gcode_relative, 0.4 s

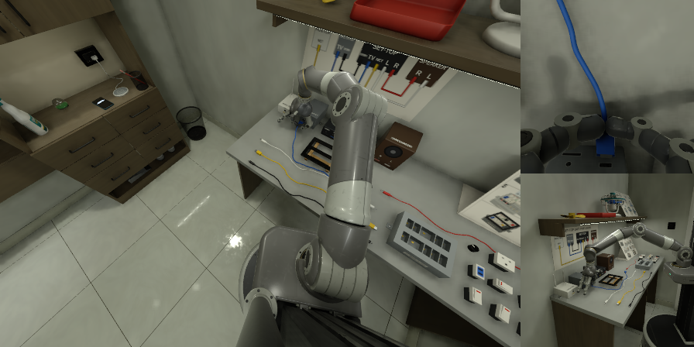R 774 89 33, 3 -2 -100, 49 87 0, 0, tips 0 -15 158, 30 108 170, 0 8 161, -30 109 170. Base. Camera 7 169 741, 51 9 -86, 18 -98 0

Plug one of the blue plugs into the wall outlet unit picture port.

G91 G1 X6.7 Y-4.5 Z0.0 A-3.3 B1.6 C-0.1 S0.0
